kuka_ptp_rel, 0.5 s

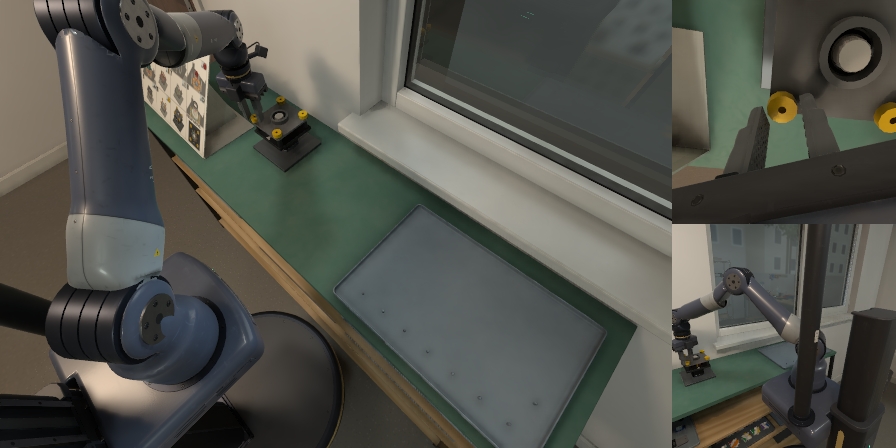R joints -39 57 56 0 66 16, 514 372 127, 0 0 -100, 40 -92 0, 30. Torso joints 557. Base. Camera 208 -304 691, 32 40 -86, 70 -71 -7

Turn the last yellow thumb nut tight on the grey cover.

PTP_REL {A1 -4.41, A2 -14.18, A3 8.86, A4 0.02, A5 5.28, A6 21.99}
GRIP(49.9)
